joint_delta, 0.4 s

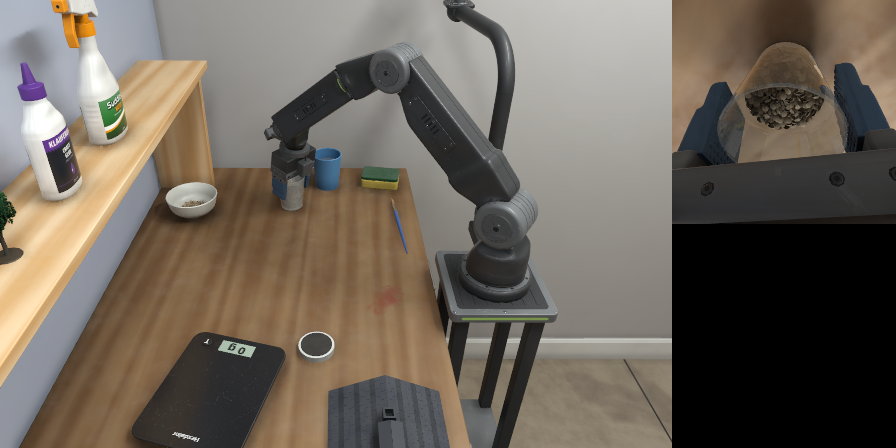R joints 35 42 87 -2 42 6, 407 -350 54, 13 -11 -99, -65 -76 0, 66. Camera 296 791 698, 0 -83 -55, -100 0 0

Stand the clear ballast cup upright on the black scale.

R470437528494535531487
